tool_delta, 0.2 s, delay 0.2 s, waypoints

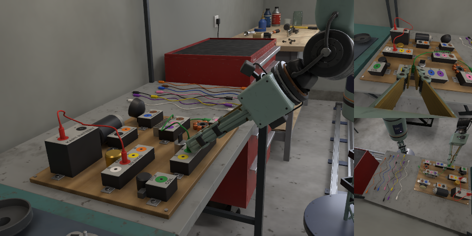R 36 323 713, -72 62 31, 43 4 90, 11. Base. Camera 397, -2 34 94, 100 5 0

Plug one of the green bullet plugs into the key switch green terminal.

R500500500499499499510 B500500500
